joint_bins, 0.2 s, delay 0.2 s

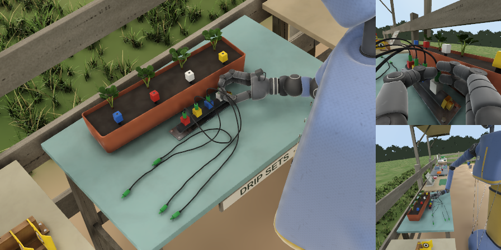R joints 35 62 -102 82 60 17 162, 710 -441 81, 85 52 1, 52 -85 2, 0, tips 0 -14 159, 15 5 161, -15 12 161. Torso joints 914. Base. Camera -218 844 1622, 44 -52 -73, -82 -56 -10

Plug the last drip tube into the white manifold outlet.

128 128 128 129 128 128 128 6 128 108 139 128 151 136 128 148 135 128 128 128 128
